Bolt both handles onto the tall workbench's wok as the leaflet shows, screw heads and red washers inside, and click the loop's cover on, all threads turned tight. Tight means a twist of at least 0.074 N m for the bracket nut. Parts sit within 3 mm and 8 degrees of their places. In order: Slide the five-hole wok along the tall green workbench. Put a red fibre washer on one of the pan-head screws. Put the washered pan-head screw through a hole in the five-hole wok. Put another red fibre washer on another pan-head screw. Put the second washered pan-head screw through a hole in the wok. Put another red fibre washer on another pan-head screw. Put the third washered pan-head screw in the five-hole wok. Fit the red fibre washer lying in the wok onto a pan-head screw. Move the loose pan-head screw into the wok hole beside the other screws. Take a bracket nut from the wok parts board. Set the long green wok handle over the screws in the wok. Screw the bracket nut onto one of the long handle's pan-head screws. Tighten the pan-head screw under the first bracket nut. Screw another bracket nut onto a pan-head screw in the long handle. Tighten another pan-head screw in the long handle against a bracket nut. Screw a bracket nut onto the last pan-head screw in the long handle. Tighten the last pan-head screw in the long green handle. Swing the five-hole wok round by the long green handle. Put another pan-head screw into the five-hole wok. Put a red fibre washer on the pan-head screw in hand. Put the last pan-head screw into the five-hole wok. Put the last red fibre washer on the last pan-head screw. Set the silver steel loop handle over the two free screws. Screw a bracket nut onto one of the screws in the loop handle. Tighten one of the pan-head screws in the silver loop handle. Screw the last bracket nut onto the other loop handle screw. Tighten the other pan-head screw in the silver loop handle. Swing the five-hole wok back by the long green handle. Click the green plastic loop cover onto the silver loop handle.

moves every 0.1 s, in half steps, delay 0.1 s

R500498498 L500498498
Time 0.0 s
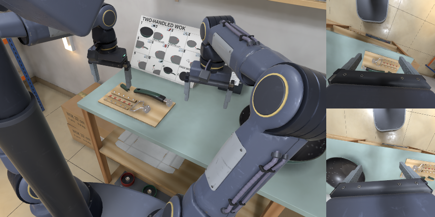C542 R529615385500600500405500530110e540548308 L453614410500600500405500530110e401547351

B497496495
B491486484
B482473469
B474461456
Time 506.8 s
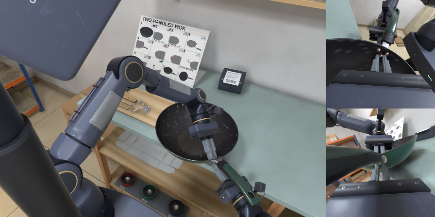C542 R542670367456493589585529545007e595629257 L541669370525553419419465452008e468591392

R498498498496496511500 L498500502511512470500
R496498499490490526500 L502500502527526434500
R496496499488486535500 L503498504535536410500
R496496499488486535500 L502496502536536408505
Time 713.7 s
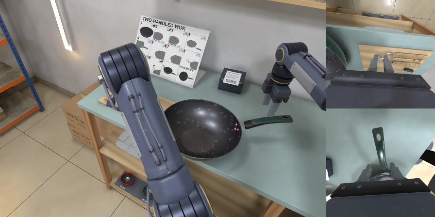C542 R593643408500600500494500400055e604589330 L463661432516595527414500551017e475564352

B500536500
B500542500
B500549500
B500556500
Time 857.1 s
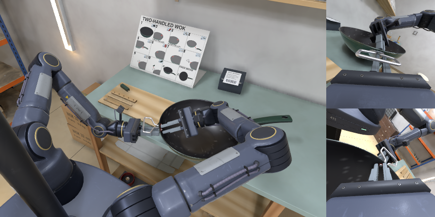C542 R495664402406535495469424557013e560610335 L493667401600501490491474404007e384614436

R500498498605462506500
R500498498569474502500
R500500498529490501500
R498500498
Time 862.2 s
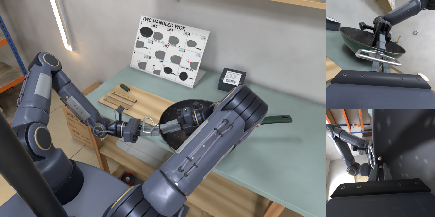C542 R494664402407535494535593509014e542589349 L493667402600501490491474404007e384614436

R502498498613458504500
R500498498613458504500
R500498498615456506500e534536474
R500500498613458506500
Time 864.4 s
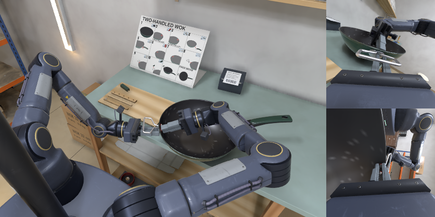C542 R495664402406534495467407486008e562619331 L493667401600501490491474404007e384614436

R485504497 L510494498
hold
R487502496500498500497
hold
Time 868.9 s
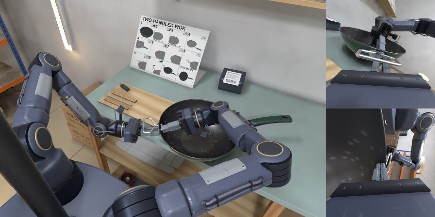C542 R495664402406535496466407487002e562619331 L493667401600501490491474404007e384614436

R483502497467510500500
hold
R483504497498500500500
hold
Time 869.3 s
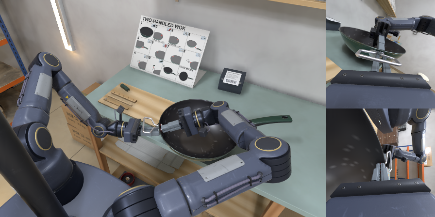C542 R495664402406535495465407506002e561616332 L493667401600501490491474404007e384614436

hold
R498498498500500500500 L500498498500500500500
hold
hold
hold
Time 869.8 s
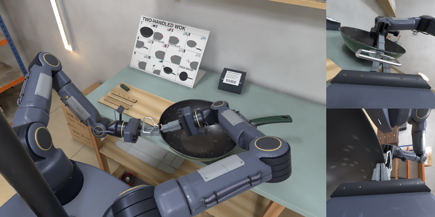C542 R495664402406535496465407507002e561615332 L493667401600501490491474404007e384614436

hold
R498500498500500500511
R498500498504498499500
R497500496523490502500
R497498496539484503507
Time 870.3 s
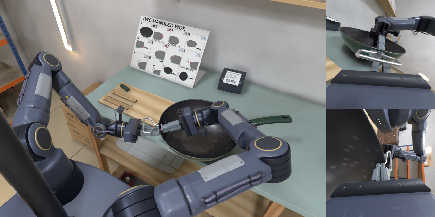C542 R495664402407535495464407506003e561615332 L493667401600501490491474404007e384614436

R499498496531488503500
R500498498514494499500
hold
L500498500
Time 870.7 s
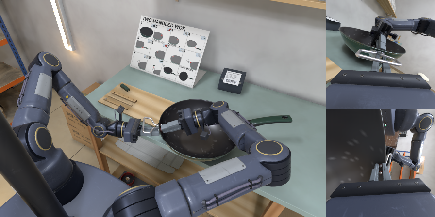C542 R495664402406535495466407486010e562618332 L493667401600501490491474404007e384614436

hold
hold
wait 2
R498498498
R496500499
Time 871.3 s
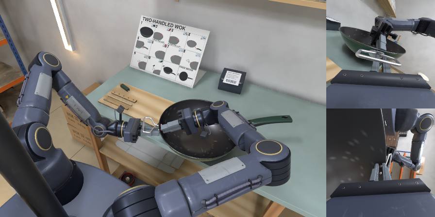C542 R495664402406535494466407485010e562618332 L493667402600501490491474404007e384614436

R489502498 L504496497
R487502498 L508494499
R489502496 L509494496
hold
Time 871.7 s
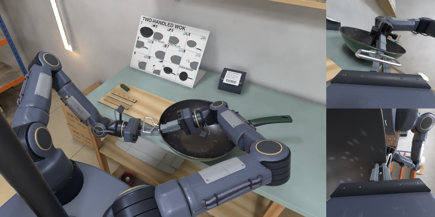C542 R494664402407535495466407485010e562618332 L493667402600502491491474404007e384614436

R489502496
hold
hold
R489502498500500500496
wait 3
R489502496
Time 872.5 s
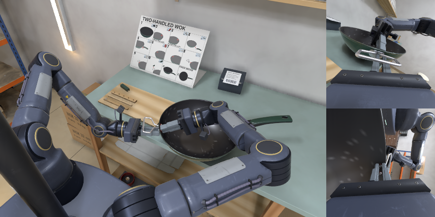C542 R494664402407535495466407486009e562618332 L493667402600502491491474404007e384614436

hold
R489502496476508500500
R489502496433524498500 L508494499
R489502496400536496500
R489502498389540495500e480454526
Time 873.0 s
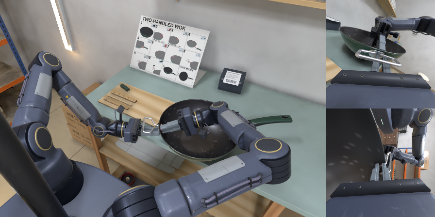C542 R494664402406535495465407507008e561615333 L493667401600502490491474404007e384614436

R487502498386542496500e478456526
R487502498386542496500e476458527
R489502498383542495500e475458529
R489502498387540496500
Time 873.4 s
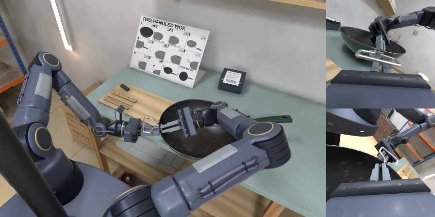C542 R494664402406535496476444580008e557605337 L493667402600502490491474404007e384614436

R489502498387540496500
R489502496385542494500
R489502498385542494500
R489502498385542494500
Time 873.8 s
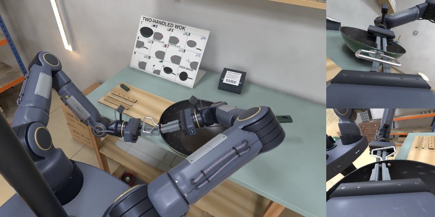C542 R494664402406535495502520598008e552597342 L493667402600502491491474404007e384614436

R489502498387542496500
R489502498385542494500
R489502498387542496500e470482526
R489502498386542496500e470484526
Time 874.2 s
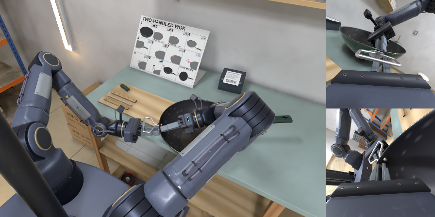C542 R494664402406535495528582549008e545591347 L493667402600502491491474404007e384614436

R489502498410532496500e475488521
R489502498451516497500
hold
hold
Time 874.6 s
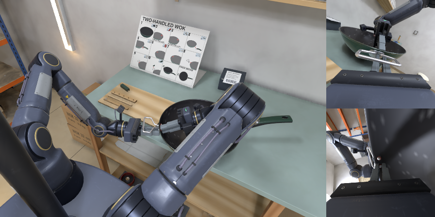C542 R494664402406535495535593488008e541588350 L493667402600502490491474404007e384614436

hold
R489502498500500500505 L504496497
R489502498506498501500 L499498496
R495500497539484501500
R504496497576470503500
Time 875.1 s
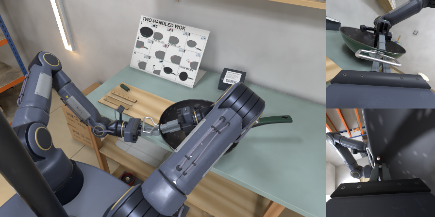C542 R494665402406535495535593488013e541588350 L493667402600501490491474404007e384614436

R506496499598464505500
R504498497600462504500
R502500498602462504500
R500500498600462504500
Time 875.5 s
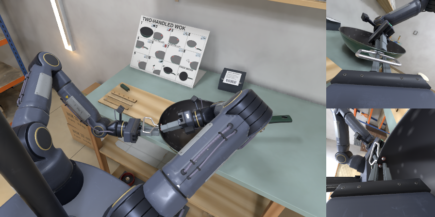C542 R495664402406535495528582550013e545591347 L493667401600501490491474404007e384614436

R500498498598464505500
R500498498600462504500e530534476
R500498498600462504500
R500500498598462505500
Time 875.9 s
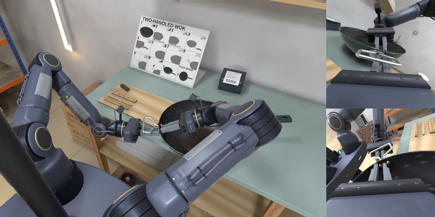C542 R495664402407535495505528596013e551596342 L493667401600501490491474404007e384614436

R500498498600462504500
R500498498600462504500
R500498498603462506500
R498500498603462506500
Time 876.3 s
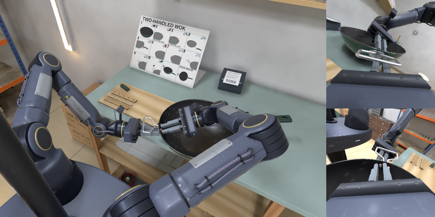C542 R495664402407535495479459589013e556603338 L493667401600501490491474404007e384614436

R500500498598464505500
R500498498598464505497e519548480
R500498498600462504500
R498500498594464503500
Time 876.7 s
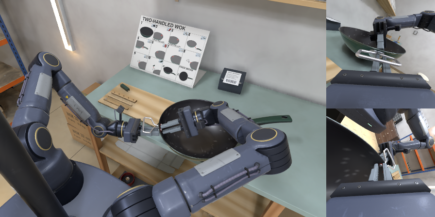C542 R495664402406535495466412533013e560611334 L493667401600501490491474404007e384614436

R498500498561478501500
R500498498525492502500
hold
hold
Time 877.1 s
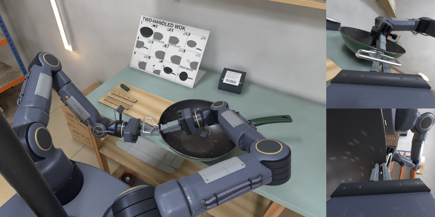C542 R495664402406535495466407485010e562618332 L493667401600501490491474404007e384614436

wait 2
R495498497
R493500497
R491502497 L504496499
R489502498 L508496499
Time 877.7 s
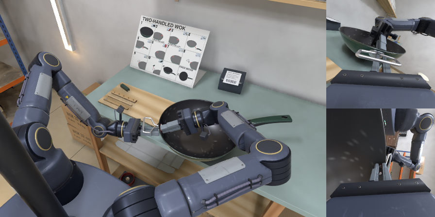C542 R494664402406535495466407485010e562618332 L493667401600501490491474404007e384614436

R489502498 L510494498
R489502498500498500496
hold
hold
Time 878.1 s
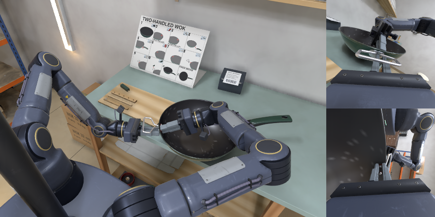C542 R494664402406535495466407485010e562618332 L493667401600502490491474404007e384614436

hold
R489502498492502499500
R489502496455516498500
R489502496414532495500e489464516
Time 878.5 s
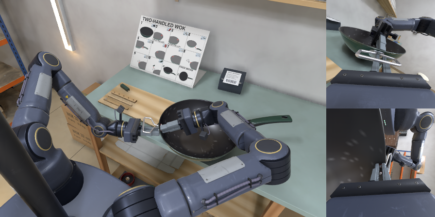C542 R494664402406535495466407490008e562617332 L493667401600502490491474404007e384614436

R489502496391540495500
R487502498386542496500
R487502498386542496500
R489502498385542494500
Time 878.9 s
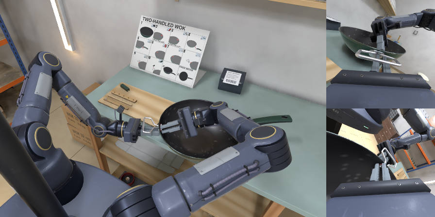C542 R494664402406534495471429564008e559609335 L493667401600502490491474404007e384614436

R489502498385542494500
R489502498385542494500e472464527
R489502498383542495500
R489502498386542496500
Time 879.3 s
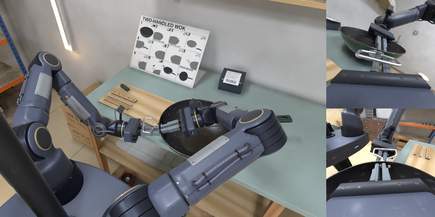C542 R494664402406535495495500600008e554599340 L493667402600502490491474404007e384614436

R489502498386542496500
R489502498387542496500
R489502498385542494500
R489502498387540494500
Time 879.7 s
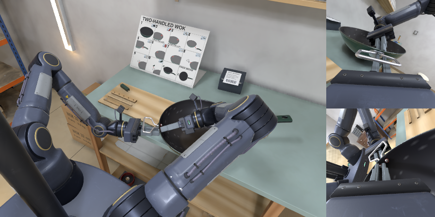C542 R494664402406534495523571567008e548593345 L493667402600502491491474404007e384614436

R489502498385540494500
R489502498393540495500e472486523
R489502498428526497500
R489502498469512499500
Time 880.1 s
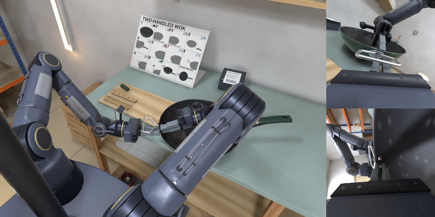C542 R494664402406535495535593493008e541588350 L493667402600502490491474404007e384614436

hold
hold
R489502498500498500505 L504496497
R489502498508496501500 L500498498
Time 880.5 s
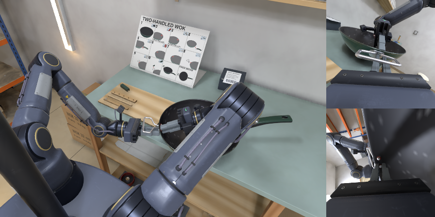C542 R494664402406535495535593486008e540588350 L493667402600502491491474404007e384614436

R495500497545482502500
R502498498586468503500
R504498497609460505500
R504498497611458505500
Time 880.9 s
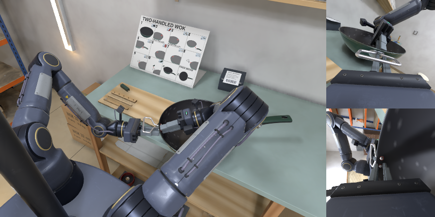C542 R494664402406535495532590528013e543589349 L493667402600501490491474404007e384614436

R502498498614456504500
R500498498614458504500
R500500498611458506500e534536476
R500500498613458506500
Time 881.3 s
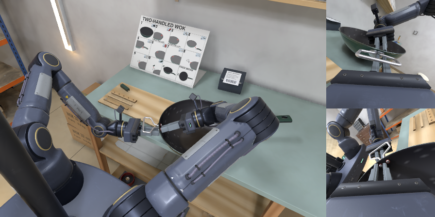C542 R494664402406535495510540591013e548594344 L493667402600501490491474404007e384614436

R500498498613458504500
R500498498614458504500
R500498498615458506500
R500500498613458506500e526550477
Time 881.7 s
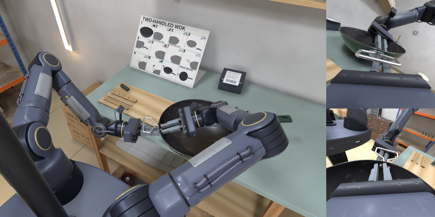C542 R495664402407535495481463591013e555601339 L493667402600501490491474404007e384614436

R500498498613456504500
R500498498611458505497
R498498498613458504500
R498500498605462506500e517554481
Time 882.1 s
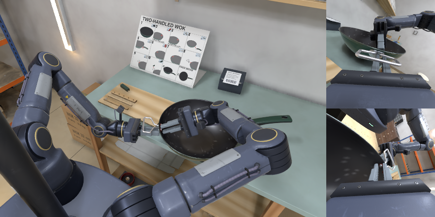C542 R495664402406535495465411528012e559610335 L493667402600501490491474404007e384614436

R500500498567474502500
R500500498527490501500
hold
hold
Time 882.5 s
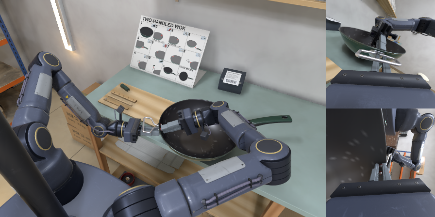C542 R495664402406535495466407485010e562617332 L493667402600501490491474404007e384614436

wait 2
R498498498
R496498499
R491500497 L504496497
R489502498 L508496499
R489502498 L510494498
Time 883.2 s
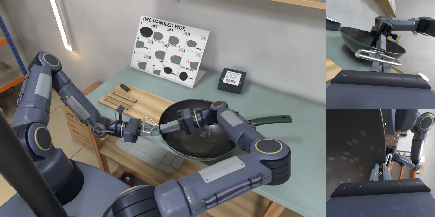C542 R494664402406535495466407486010e562617332 L493667402600501490491474404007e384614436

R489502498500498500496
hold
hold
hold
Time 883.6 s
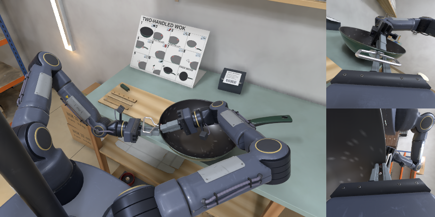C542 R494664402407535495466407486009e562617332 L493667402600502490491474404007e384614436

hold
hold
R489502496494502499500
R489502496455516498500
R489502496414532497500
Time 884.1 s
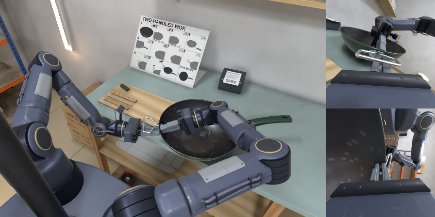C542 R494664402407535495465407490008e562617332 L493667402600502490491474404007e384614436

R489502498389540495500e482456524
R489502498386542496500
R489502498386542496500
R489502496387542494500
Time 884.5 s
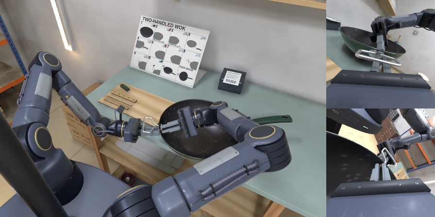C542 R494664402406534495471429564008e559608335 L493667402600502490491474404007e384614436

R489502496383542495500
R489502498385542494500
R489502498384542497500
R489502498384542497500e471472530
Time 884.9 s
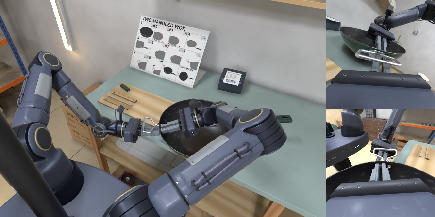C542 R494664402406535495495500600008e553599340 L493667402600502490491474404007e384614436

R489502498385542494500e472474527
R489502498387540494500
R489502496386542496500
R489502496383544495500
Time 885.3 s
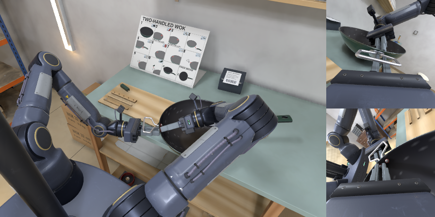C542 R494664402406535495523571567008e548593345 L493667402600502490491474404007e384614436

R489502496385542494500
R489502496389538495500
R489502496429526499500
R489502496469510499500
